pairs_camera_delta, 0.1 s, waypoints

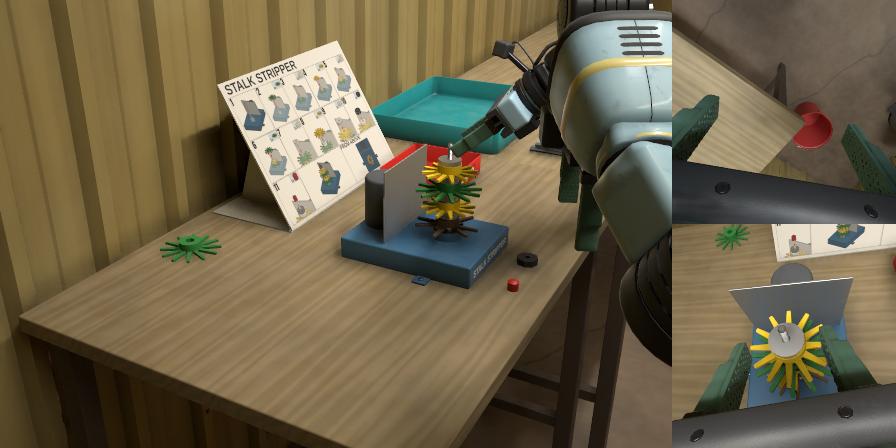R 208 -133 1250, -69 48 55, 38 -41 83, 61. L 254 -11 816, 2 91 42, -12 42 -90, 110. Base. Camera 629, -2 -91 -42

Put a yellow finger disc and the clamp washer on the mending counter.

R: position x=-8 y=-4 z=+0 rotation rx=-0.1 ry=+0.0 rz=+0.0 | L: position x=+0 y=+0 z=+0 | base forward=+0 left=+0 turn_left=+0.0
